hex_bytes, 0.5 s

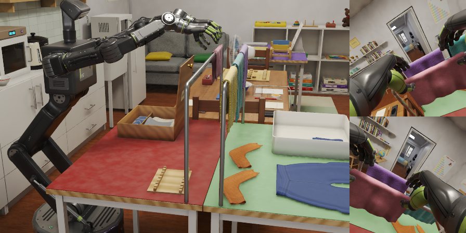R 164 285 2019, 56 83 7, 82 -54 -18, 47, tips 14 16 124, 21 78 125, 4 78 125, -13 79 122, -27 81 109. L 190 282 2162, 48 82 -30, -82 55 19, 48, tips 15 -16 124, 21 -78 125, 4 -78 125, -13 -79 121, -27 -80 109. Base. Camera 1527, 0 30 95, 100 1 0

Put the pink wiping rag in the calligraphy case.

7FF80181F8047FE7FF8118008008008008008008008008008008008008008008007F27FC81A7FD8027FE8168008008008008008008008008008008008008008008007EF803800
